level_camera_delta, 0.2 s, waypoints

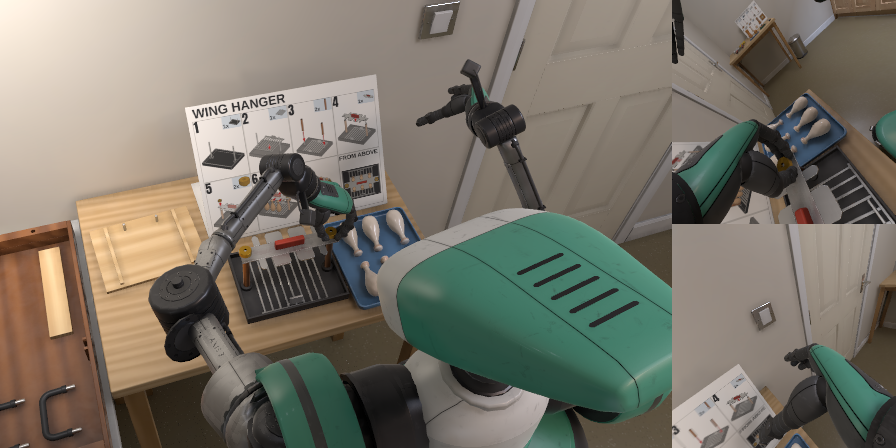R 265 826 1019, -61 64 47, 62 0 79, 96, tips 15 -12 123, 21 106 124, 4 106 125, -13 107 122, -28 104 102. L 74 1038 865, -1 100 1, -95 -1 -31, 13, tips 19 -33 123, 23 -59 124, 6 -65 125, -10 -42 56, -22 -42 51. Base. Camera 1166, 6 76 65, 100 -8 0

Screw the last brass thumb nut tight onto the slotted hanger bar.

R500501502500500500500i500500500r500500500 L501501503499546500487t493492497i500502499m500505499r500500500l500500500 B500500500
